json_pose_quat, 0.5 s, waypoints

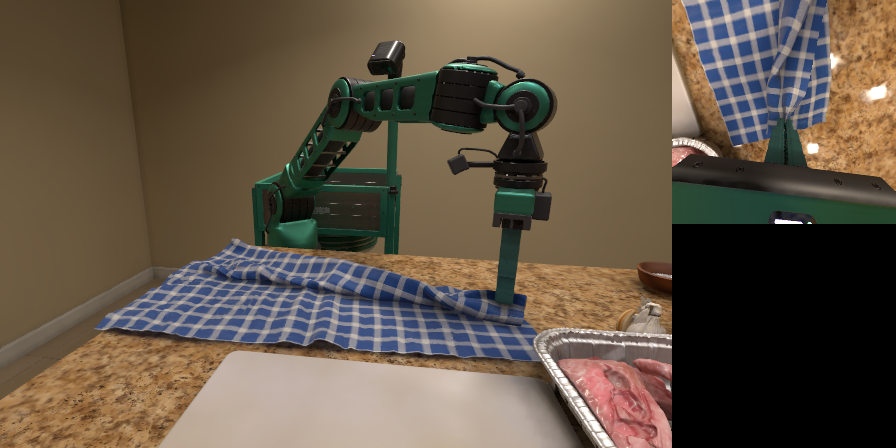R 818 460 950, 0 0 -100, -97 24 0, 2. Camera 1426 323 1207, -95 -20 -25, -20 98 0
{"arm": {"position": [0.818, 0.460, 0.950], "rotation": [0.001, 0.615, -0.789, 0.001], "gripper": 0.002}}

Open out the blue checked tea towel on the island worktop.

{"arm": {"position": [0.757, 0.457, 1.050], "rotation": [0.003, 0.614, -0.789, -0.001], "gripper": 0.000}}
